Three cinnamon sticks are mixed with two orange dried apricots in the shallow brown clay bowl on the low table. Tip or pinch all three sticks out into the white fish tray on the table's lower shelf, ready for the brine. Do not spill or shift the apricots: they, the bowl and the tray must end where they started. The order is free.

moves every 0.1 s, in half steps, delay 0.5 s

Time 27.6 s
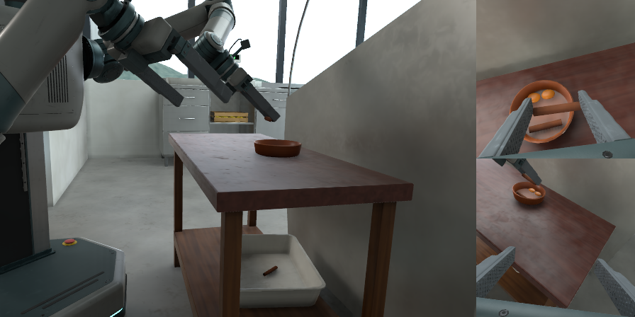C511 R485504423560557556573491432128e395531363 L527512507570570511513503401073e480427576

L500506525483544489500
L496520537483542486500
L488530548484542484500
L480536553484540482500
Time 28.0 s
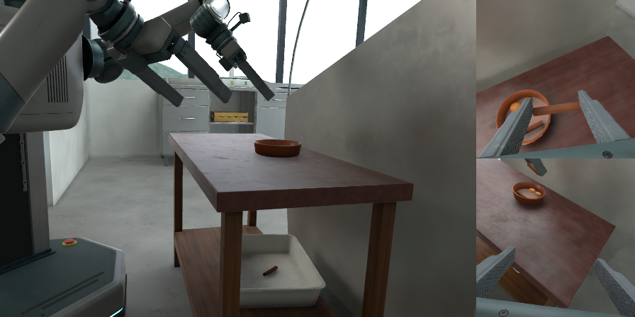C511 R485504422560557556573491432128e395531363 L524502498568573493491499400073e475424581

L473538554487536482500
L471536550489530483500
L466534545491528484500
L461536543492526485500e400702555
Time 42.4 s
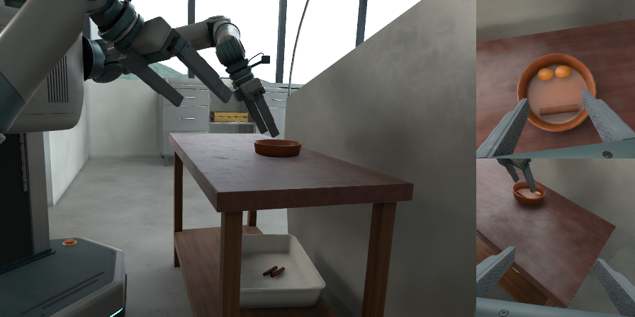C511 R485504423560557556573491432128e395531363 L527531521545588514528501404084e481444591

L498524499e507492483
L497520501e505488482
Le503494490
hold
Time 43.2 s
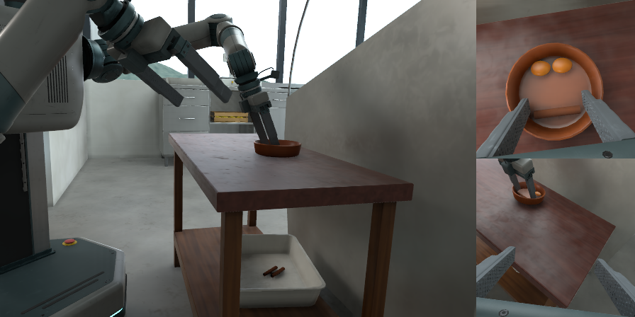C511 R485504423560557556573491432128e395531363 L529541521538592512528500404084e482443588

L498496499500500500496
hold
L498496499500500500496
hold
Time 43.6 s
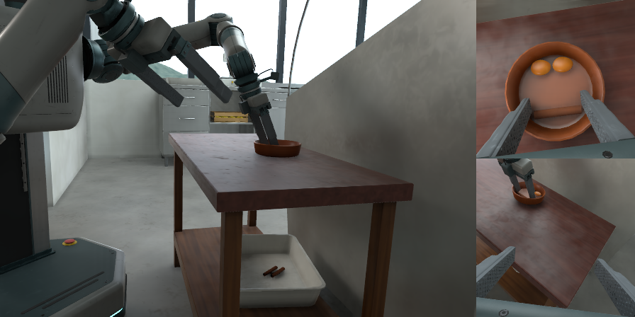C511 R485504423560557556573491432128e395531363 L528542522538592512528501404075e482442587

hold
hold
L498482499
L498464499
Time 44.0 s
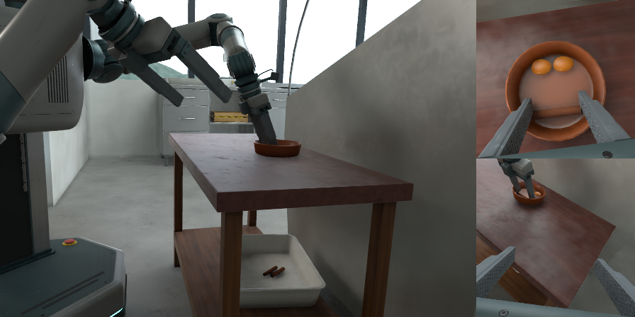C511 R485504423560557556573491432128e395531363 L528542522537592512528501404073e482443587

L496442495500504496500
L495430493500506491500
L496424486499512481500
L501426482498518474500
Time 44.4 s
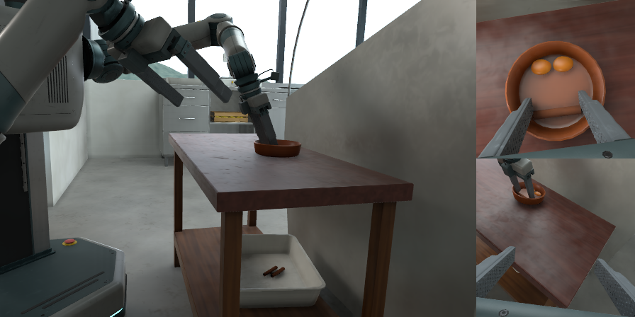C511 R485504423560557556573491432128e395531363 L528542522537592512528501404073e482443587

L503430479497524469500
L503434479493526467500
L499438481490528465500
L498444483487528466500
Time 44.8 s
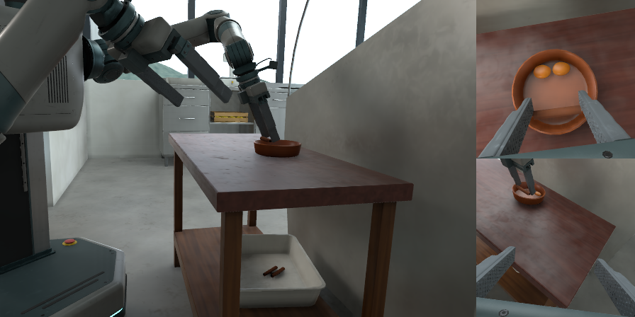C511 R485504423560557556573491432128e395531363 L528530520542590510525499403073e478438590

L496450486483530468500
L495454488482530470500
L492458493481532472500
L490464497480532473500
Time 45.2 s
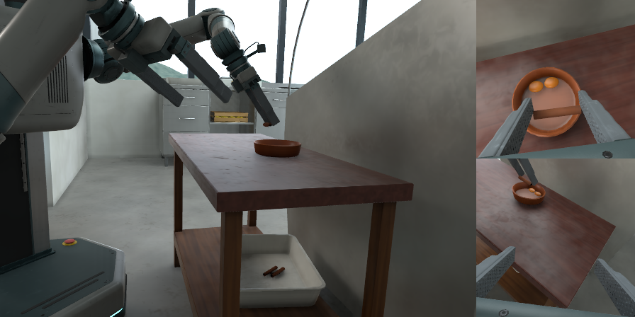C511 R485504423560557556573491432128e395531363 L529519517560580499509492401073e474437597

L487470500478532474500
L482474504478534474500
L475480509479536475500
L468490517480538478500e400692571
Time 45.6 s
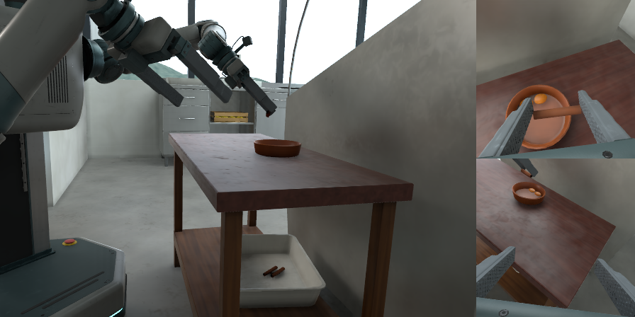C511 R485504423560557556573491432128e395531363 L528511515572566479488482402073e467448611

L455502528484538480500
L446516541486538479500
L429528555492536477500e338654535
L418540567498534478500e324610532
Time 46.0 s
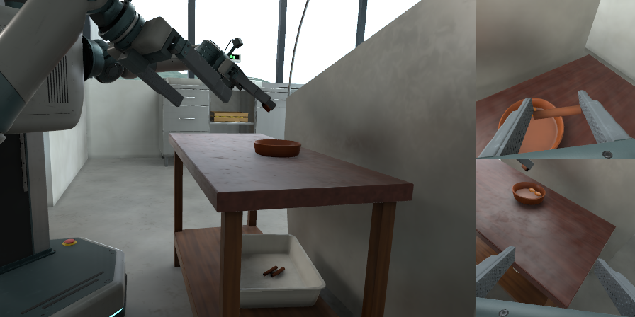C511 R485504423560557556573491432128e395531363 L525506516574551457465474410073e454472627

L410548574504530480500e320592518
L404554576509526480500e322586501
L402556572510524481500e332594479
L397556567514522483500e339596461
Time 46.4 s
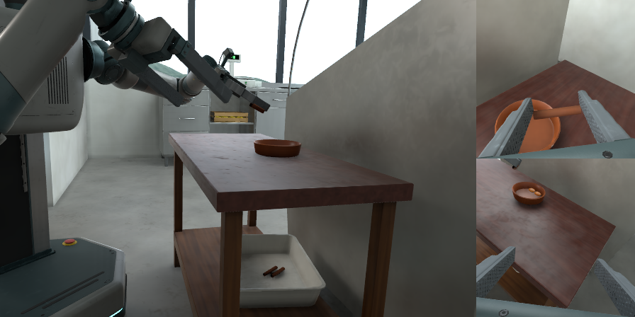C511 R485504423560557556573491432128e395531363 L517509522567538436442472423073e431506636

L393554563513520484500e348592445
L389552558515520485500e352570442
L385548553514518487500e358560434
L380540549512520486500e368556424
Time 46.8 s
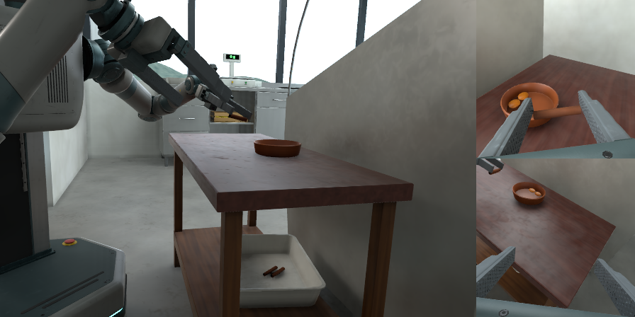C511 R485504423560557556573491432128e395531363 L500518535560533427428483433073e398522637

L373530540509520487500e374542422
L366520532507522490500e384534421
L362512523507522492500e395530416
L361508513503522495500e402522417
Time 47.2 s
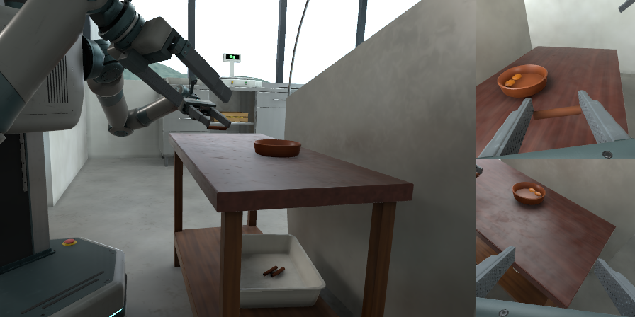C511 R485504423560557556573491432128e395531363 L484526546556533424421494439073e377534630

L360510502500522496500e415530406
L361516493498522499500e418522408
L371538482497520501500
L386564475497518505500
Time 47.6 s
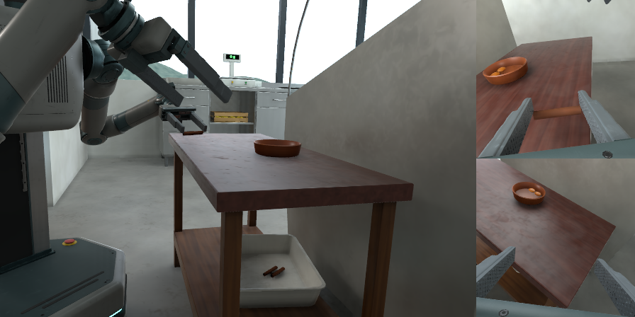C511 R485504423560557556573491432128e395531363 L459532554550533420414505448073e348544612

L415594472499514506500
L444614474502510508500
L472628476505504507500
L491634479507500508500
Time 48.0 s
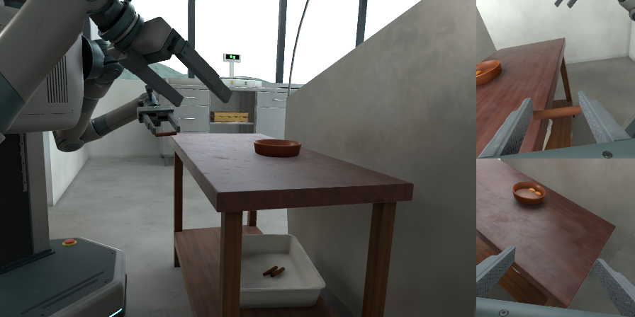C511 R485504423560557556573491432128e395531363 L438534554543532416410507457073e335547598

L506634481508498507500e503526449
L518634484510496507500e510524460
L527632487510494507500
L537630491508492507500
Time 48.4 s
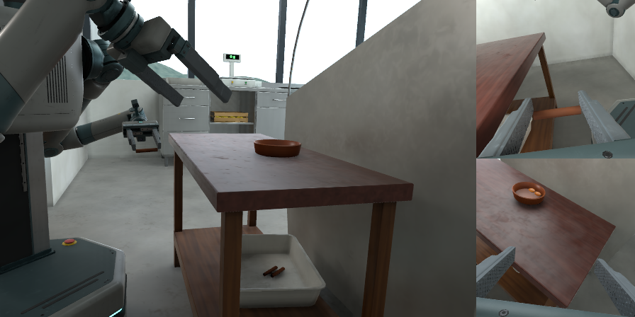C511 R485504422560557556573491432128e395531363 L424550550537532413407504462073e324550580

L547628489509490505500
L557624492509488505500
L567616493509486505500e555548466
L577610496508486507500e564550471
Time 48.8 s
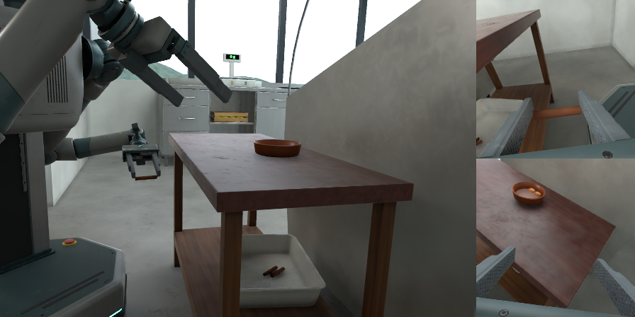C511 R485504422560557556573491432128e395531363 L426574546537536414408502461073e324555569

L590598497506486506500
L602588501507484504500
L613576505507482504500
L620564506507480504500e588544484
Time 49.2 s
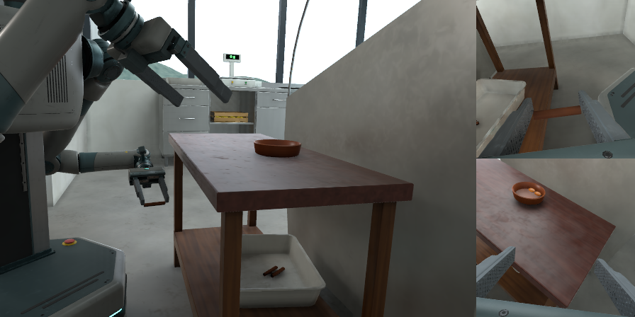C511 R485504422560557556573491432128e395531363 L436599544541540418411500455073e333564561

L626552507505480503500e593542484
L629542509505480503500e596538486
L631536510507482504500e598534492
L634530513507482504500e601528494
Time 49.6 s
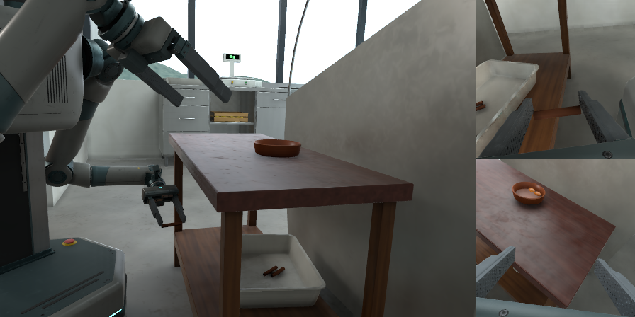C511 R485504422560557556573491432128e395531363 L453616544547544424415499447073e346573559

L634528513509482505500e603524495
L632526517509482505500e605518495
L627530517511482508500e605514495
L621536516513484509500e607508496
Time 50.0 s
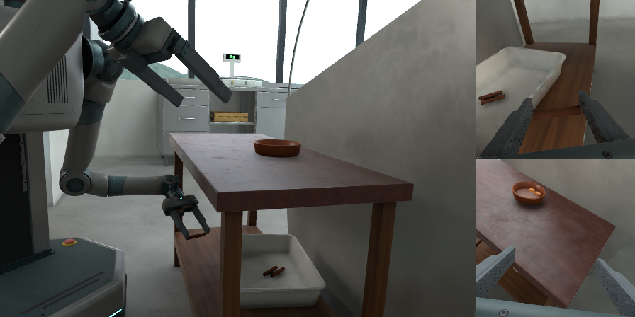C511 R485504422560557556573491432128e395531363 L476624545554547430422499438073e364580557

L612542515514486512500e604504497
L600546513514488512500e598500499
L586548510513490514500e590498499
L573550508514492512500e581494498
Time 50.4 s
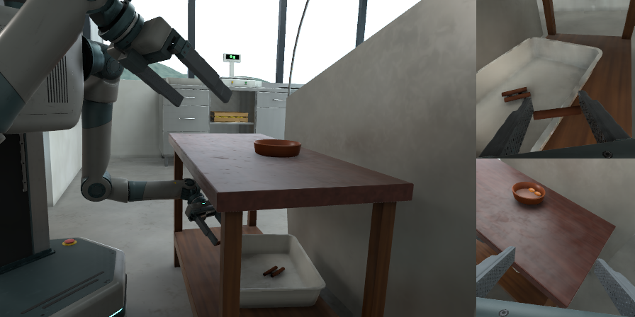C511 R485504423560557556573491432128e395531363 L497629548559551437427500431073e378583556

L558550506510494510500e570492497
L545550502509496509500e559492496
L532546499e549494494
L524540497504498505500
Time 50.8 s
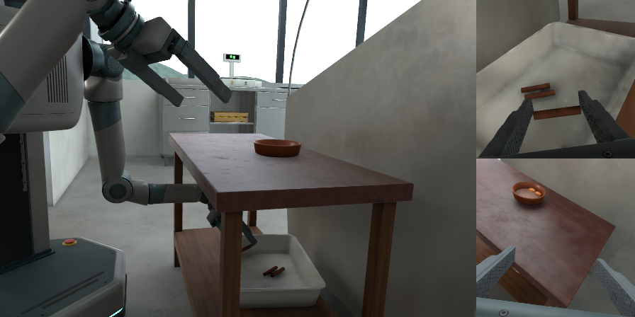C511 R485504423560557556573491432128e395531363 L517637550560559446433500426073e396584556

L516530495
L509522496504500502500
L504512497
hold
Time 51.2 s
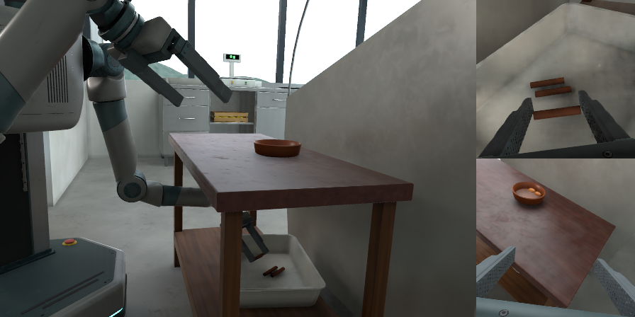C511 R485504423560557556573491432128e395531363 L528647551557566452435500424073e411583556

hold
L500498500
hold
L500498500500500500511
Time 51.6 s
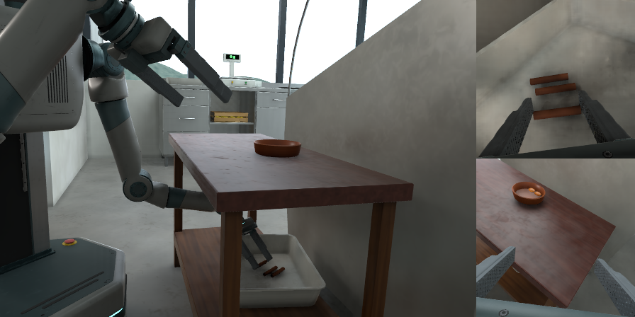C511 R485504423560557556573491432128e395531363 L530652550556568453436500424073e415582555

hold
hold
hold
hold
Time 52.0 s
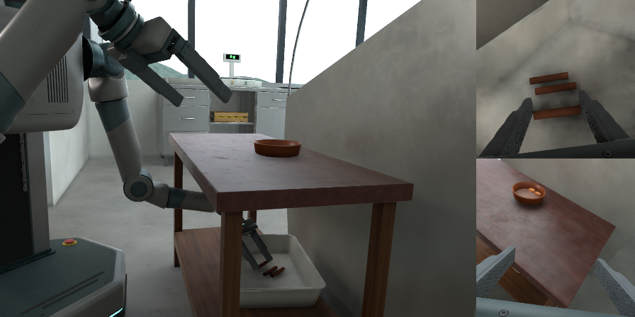C511 R485504423560557556573491432128e395531363 L530653550556568453436501424073e415582555

hold
L492480502498500499500
L482464504497500496500
L467446507496500495500
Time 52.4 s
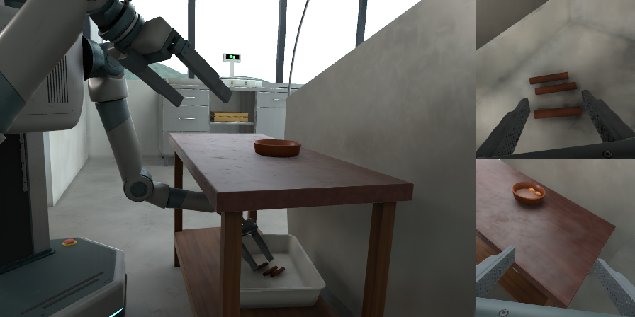C511 R485504423560557556573491432128e395531363 L530653550556568453436501424084e415582555

L452436504493500492500e437510498
L435426503490500490500e419510495
L417420498487502486500e403510490
L402418499484502482500e388506492
